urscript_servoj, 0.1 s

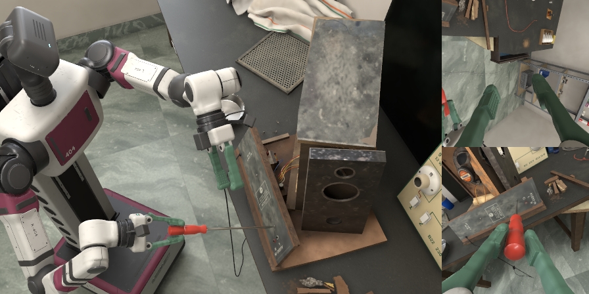R joints 25 32 119 -122 70 -147, 490 -109 197, 68 61 -40, 30 -73 -61, 21. L joints 92 14 51 -138 91 96, 617 -40 416, 55 -54 -64, 66 -19 72, 48. Torso joints 648. Camera 932 -524 1349, -33 49 -81, 88 46 -8
servoj([0.4305, 0.5548, 2.0724, -2.1294, 1.2303, -2.5664]) # right
rq_move(202) # right
servoj([1.6143, 0.2414, 0.8944, -2.4041, 1.5896, 1.6836]) # left
rq_move(132) # left
set_torso([0.648])

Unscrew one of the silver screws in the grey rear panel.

servoj([0.4312, 0.5594, 2.0838, -2.1404, 1.2311, -2.0765]) # right
rq_move(255) # right
